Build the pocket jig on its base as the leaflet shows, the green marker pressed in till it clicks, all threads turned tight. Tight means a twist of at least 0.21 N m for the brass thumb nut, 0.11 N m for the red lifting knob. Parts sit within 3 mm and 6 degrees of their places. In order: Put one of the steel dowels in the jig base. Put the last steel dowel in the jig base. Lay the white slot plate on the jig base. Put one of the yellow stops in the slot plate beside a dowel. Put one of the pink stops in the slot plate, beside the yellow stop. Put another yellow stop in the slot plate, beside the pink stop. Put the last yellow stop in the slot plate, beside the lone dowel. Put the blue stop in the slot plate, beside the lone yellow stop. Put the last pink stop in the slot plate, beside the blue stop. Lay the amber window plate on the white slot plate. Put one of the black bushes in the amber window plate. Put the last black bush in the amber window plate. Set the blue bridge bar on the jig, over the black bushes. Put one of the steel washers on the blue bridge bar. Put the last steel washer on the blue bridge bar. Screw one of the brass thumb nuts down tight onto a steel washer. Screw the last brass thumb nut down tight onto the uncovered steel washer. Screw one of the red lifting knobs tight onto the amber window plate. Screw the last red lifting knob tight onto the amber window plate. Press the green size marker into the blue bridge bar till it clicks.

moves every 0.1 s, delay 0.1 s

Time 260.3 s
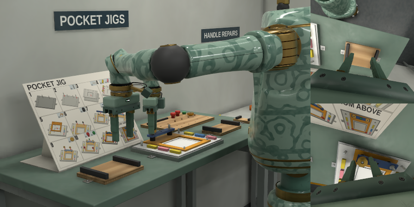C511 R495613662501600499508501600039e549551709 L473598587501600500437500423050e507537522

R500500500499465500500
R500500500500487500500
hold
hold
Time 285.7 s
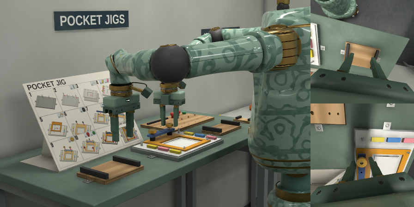C511 R511612681501600498595499468039e561534728 L473598587501600500437500423050e507537522

R501500500500441500500
R501500500500440501500
R500500500500440501500
R500500500500440500500
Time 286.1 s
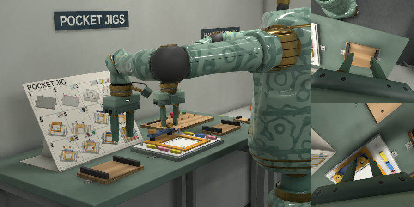C511 R511612681501600498584500554039e562539729 L473598587501600500437500423050e507537522

R501500499500440500500
R501499499500440500500
R501499500500440500500e502507500
R501500500499440500500
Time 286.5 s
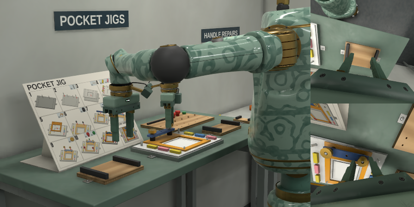C511 R511612681501600499510501599039e563544729 L473598587501600500437500423050e507537522

R500500500499444501500
R500500500500465500500
R500499500500488500500
hold
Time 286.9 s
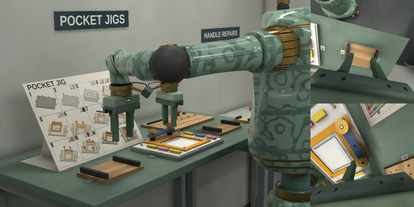C511 R511612681501600498440502580039e564547729 L473598587501600500437500423050e507537522

hold
R501500500500500500461
hold
hold
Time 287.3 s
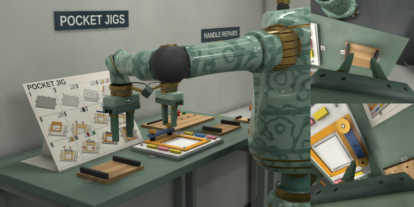C511 R511612681501600498439502579037e564547729 L473598587501600500437500423050e507537522

hold
R502500498500504500500
R501500498500525500500
R501500498500547500500
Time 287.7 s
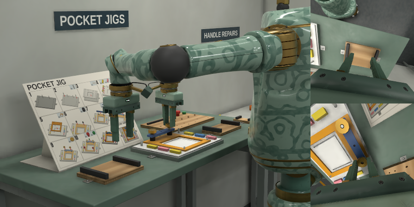C511 R511612682500600498441502580027e564547729 L473599587501600500437500423050e507537522

R501500498500558500500
R501500498500560500500
R501500498500561500500e497487500
R501500499500561500500
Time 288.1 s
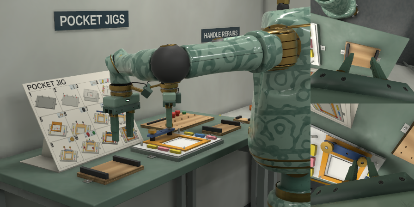C511 R511612682500600498514501599027e563544729 L473598587501600500437500423050e507537522

R501500499500561500500
R501499499500560500500
R501499499500560500500
R501499499500560500500
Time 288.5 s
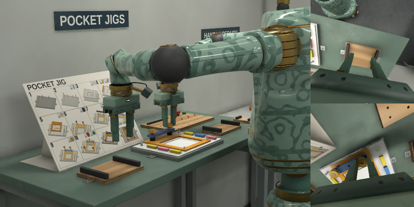C511 R511612682500600499586501550027e562539729 L473599587501600500437500423050e507537522

R501499499500560501500
R501499499500560501500e496486497
R501499499500560500500
R501499499500560500500
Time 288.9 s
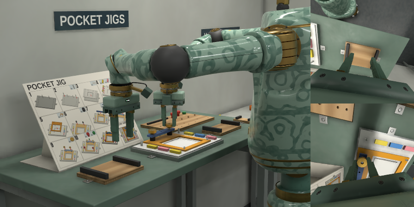C511 R511612681500600499593500464027e561534728 L473598587501600500437500423050e507537522

R501499499500560501500
R501499500500560501500
R501499500500560500500
R501499500500560500500
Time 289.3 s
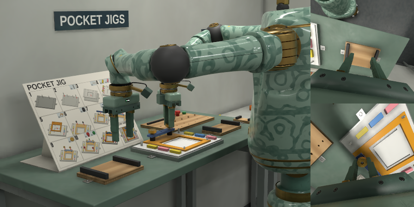C511 R511612681501600499530499405027e559530727 L473599587501600500437500423050e507537522

R501499500500560501500e496484494
R501499500500560501500
R501499500500560500500
R501499500500560500500
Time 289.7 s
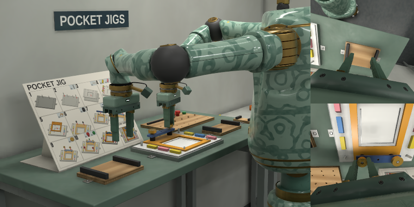C511 R511612681501600499444499417027e558524724 L473598587501600500437500423050e507536522

R501499500500560500500
R501499500500556500500
R501499500500535500500
R501499500500513500500
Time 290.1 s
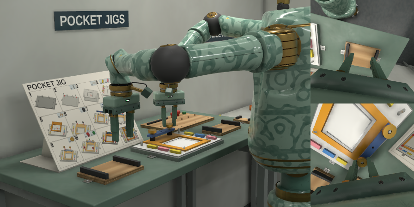C511 R511612681501600498400501490027e556518721 L473599587501600500437500423050e507536522

hold
hold
R501499500500499500512
hold
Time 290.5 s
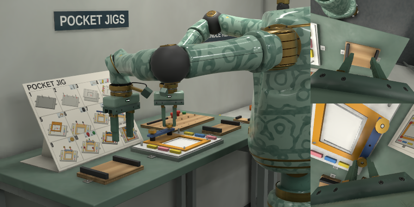C511 R511613681501600498400501502027e556518721 L473599587501600500437500423050e507536522

hold
hold
R500499500500496500500
R500499500500475500500
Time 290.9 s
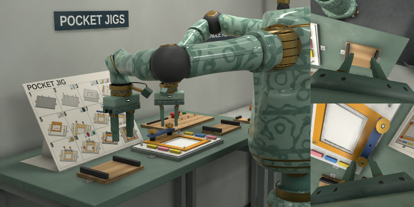C511 R511612681501600498400501501039e556518721 L473598587500600500437500423050e507536522

R501500499500453501500
R501500499500443501500
R501500500500441500500
R500500500500440499500
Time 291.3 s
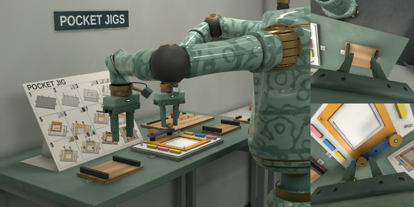C511 R511612681500600499416499446039e557522724 L473598587501600500437500423050e507536522

R500500500500440500500
R501500500500440500500e503510504
R501500500500440500500
R500499499500440500500
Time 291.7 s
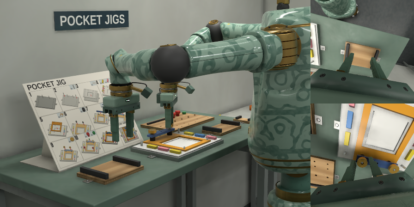C511 R511612681501600498490498401039e559527726 L473598587501600500437500423050e507536522

R500500499500441500500
R500500500500441500500
R501500500500440500500
R501499499500440500500
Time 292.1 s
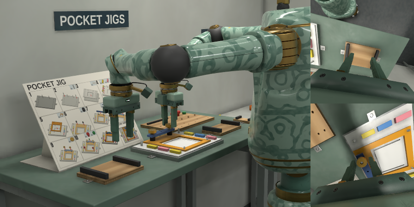C511 R511612681501600498571498430039e560533728 L473599587501600500437500423050e507536522

R501499499500440500500
R500500500500440500500
R500500500500440500500
R500500500500440501500
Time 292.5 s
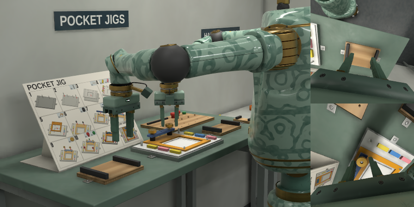C511 R511612681501600498599499512039e562538728 L473598587501600500437500423050e507536522

R501500500500440501500e503507502
R501500500500440500500
R500499499500441500500
R501500499500440500500
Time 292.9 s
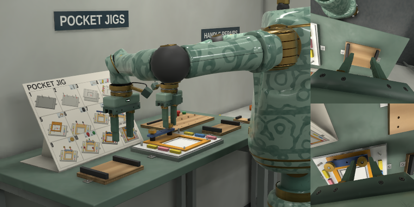C511 R511612681500600499552501585039e563542729 L473598587501600500437500423050e507537522

R501500500500440500500
R501500500499440500500
R500499500499444500500
R500499500500465500500
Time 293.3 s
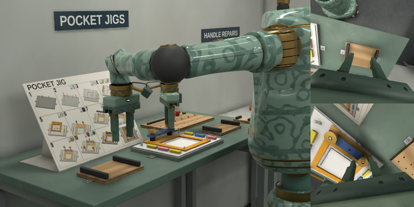C511 R511612681501600498466502594039e564546729 L473598587501600500437500423050e507537522

R500500499500488500500
hold
R501500500500500501500
hold
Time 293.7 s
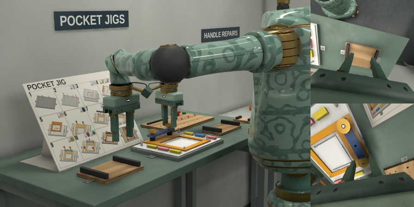C511 R511612681501600498439502579039e564548729 L473598587501600500437500423050e507537522

hold
R500499500500500500461
hold
hold
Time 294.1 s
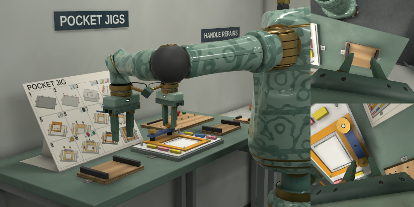C511 R511612682500600499439501579027e564548729 L473599587501600500437500423050e507537522

hold
R501499498500504500500
R501499498500525500500
R501499498499548500500
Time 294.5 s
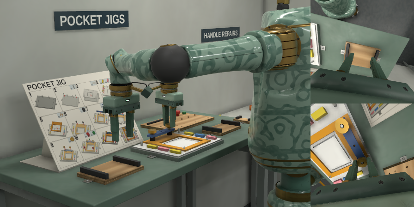C511 R511612682500600499440501580027e564548729 L473598587501600500437500423050e507537522

R501499498499558500500
R501499498500560500500e497487500
R501499498500561500500
R501499498499560500500
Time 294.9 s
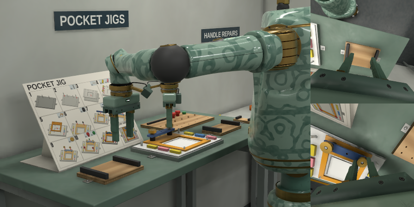C511 R511613682500600499514501599027e563544729 L473598587501600500437500423050e507536522

R501499499499560500500
R501499499500561500500
R501499499500561500500
R501499499500560501500
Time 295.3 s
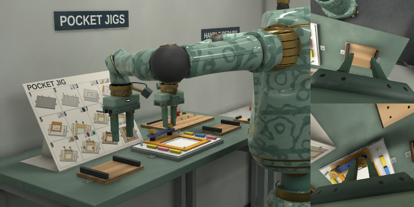C511 R511613681500600499587500550027e562540729 L473599587501600500437500423050e507536522

R501499499500560501500e497487499
R501499499500560501500
R501499499500559501500
R501499499500559501500
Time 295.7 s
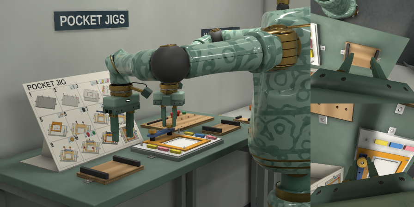C511 R511613681500600499593499463027e561535728 L473599587501600500437500423050e507537522

R501499500500560501500
R501499500500560500500e496486496
R502499500500560500500
R502499500500560500500
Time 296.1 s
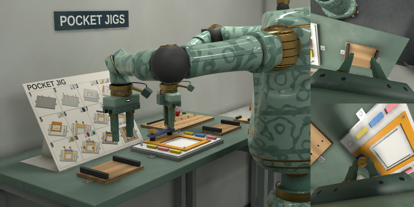C511 R511613681500600499530499405027e559530727 L473598587501600500437500423050e507537522

R502499499500560500500
R502499499500560500500
R501498499500560500500
R501498499500560500500
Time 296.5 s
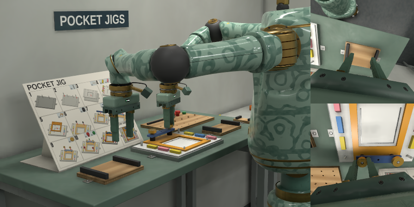C511 R511613681501600499444500417027e558525725 L473599587501600500437500423050e507537522

R501498499500560501500e497482493
R501498500500556501500
R501498500500535501500
hold
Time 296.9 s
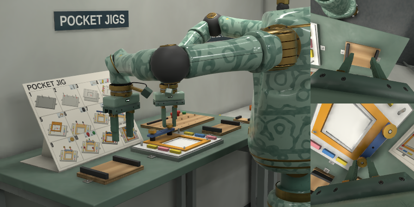C511 R511613681501600499400501490027e556519722 L473598587501600500437500423050e507537522

R501498499500502500500
hold
hold
R501498499500499500512
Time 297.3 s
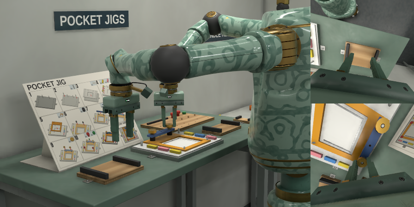C511 R511613681501600499400501502027e556518721 L473599587501600500437500423050e507537522

hold
hold
hold
R500500501500496500500
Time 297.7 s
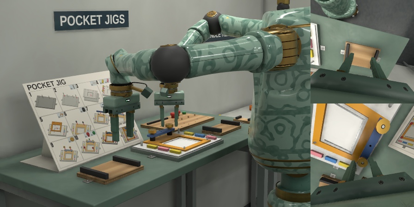C511 R511612681501600499400501501039e556518721 L473598587500600500437500423050e507537522

R500500500500475500500
R501500500500453501500
R501500500500443500500
R501500500500441500500
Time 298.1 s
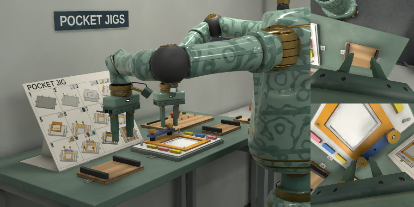C511 R511613681501600499410500456039e557521723 L473599587501600500437500423050e507537522

R500500500499440500500
R500499500500440500500
R501499500500440500500
R501500499500440500500
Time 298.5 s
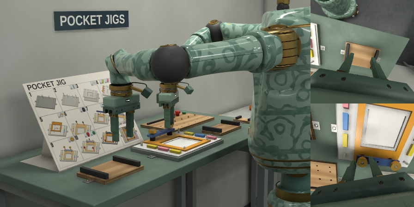C511 R511612681501600498479499402039e559527726 L473598587501600500437500423050e507537522

R500500499500440500500
R500500500500440500500
R501500500500440500500
R501500499500440500500e502508502
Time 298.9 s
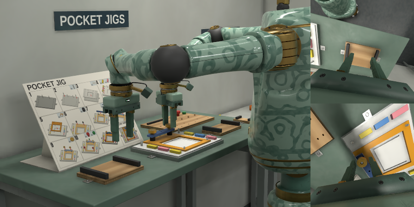C511 R511613681501600498563498423039e560533728 L473598587501600500437500423050e507537522

R500499499500440500500
R500500499500440500500
R500499500500440501500
R501500500500441501500
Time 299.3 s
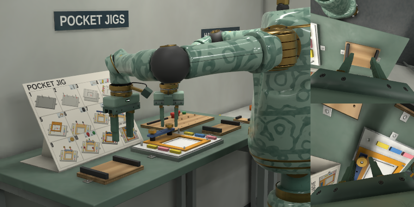C511 R511613681501600498600499501039e561537728 L473599587501600500437500423050e507537522

R501500500500441500500
R501500500500440500500
R501500500500440500500
R500499500500440500500
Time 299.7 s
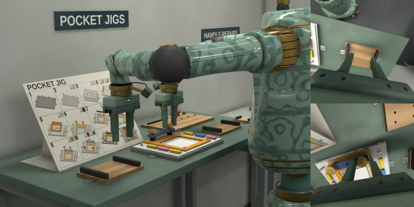C511 R511613681501600498561501579039e563542729 L473599587501600500437500423050e507537522

R500499499500440500500
R501500499499440500500
R501500499499440501500e503507500
R500500500500445501500
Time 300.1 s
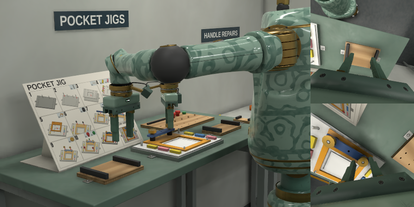C511 R511613681501600498476502597039e564546729 L473599587501600500437500423050e507537522

R500499500500466500500
R501500500500487500500
hold
hold
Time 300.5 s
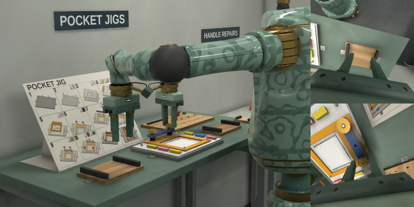C511 R511613681501600498438502579039e564548729 L473599587501600500437500423050e507536522

R500499500500501500461
hold
hold
hold
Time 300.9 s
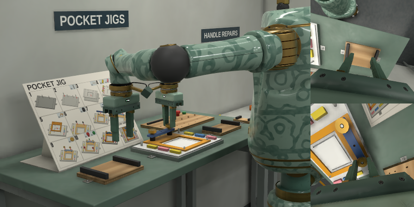C511 R511613682501600498439502579028e564548729 L473599587501600500437500423050e507536522

R501499498500504500500
R501499498500525500500
R501499498499547500500
R501499498499558500500
